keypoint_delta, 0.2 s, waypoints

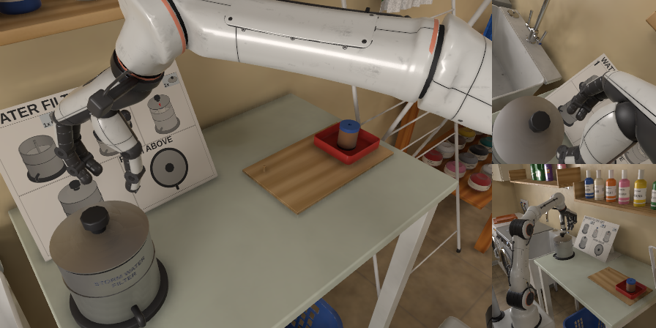R -220 392 477, 1 100 1, -92 0 39, 60, tips 21 26 176, 34 107 178, 9 107 178, -14 57 93, -31 55 85. Camera 630, -1 62 79, 100 1 0

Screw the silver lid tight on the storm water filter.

R502500505506501505492501494t499499500i500500500m500500500r500500499l501500500
